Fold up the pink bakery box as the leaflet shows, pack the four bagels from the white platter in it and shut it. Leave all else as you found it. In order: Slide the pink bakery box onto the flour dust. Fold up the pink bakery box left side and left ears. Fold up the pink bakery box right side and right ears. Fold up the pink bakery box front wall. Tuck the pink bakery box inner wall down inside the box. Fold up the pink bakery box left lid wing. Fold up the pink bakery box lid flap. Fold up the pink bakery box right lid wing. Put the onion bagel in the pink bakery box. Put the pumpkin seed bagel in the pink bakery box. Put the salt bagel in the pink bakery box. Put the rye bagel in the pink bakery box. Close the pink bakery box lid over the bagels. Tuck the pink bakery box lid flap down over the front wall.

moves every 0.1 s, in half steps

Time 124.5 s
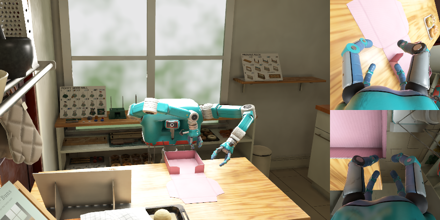C515 R556700744514599503555490583042t500472623i528500623m500527623r472500623e482625724 L584696679438565455447424463073t500543623i543500623m500457623r457500623e647644767

B563500500
B560500500
B554500500
B546500500
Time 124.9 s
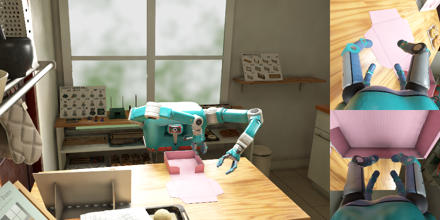C515 R560700719513599503555490583042t500472623i528500623m500527623r472500623e486625699 L588696654438565455447424463073t500543623i543500623m500457623r457500623e652644742

B535500500
B523500500
hold
hold
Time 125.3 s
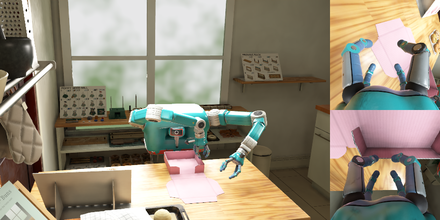C515 R562700708513599504555490583042t500472623i528500623m500527623r472500623e488625688 L590696644438565455447424463073t500543623i543500623m500457623r457500623e654644732

hold
R498516496t500506500i495500500m500496500r504500500 L499508499497500503500
R497536494499502499500 L499520499496500507500
R497544500t500506500i495500500m500496500r504500500 L496524502495500509500
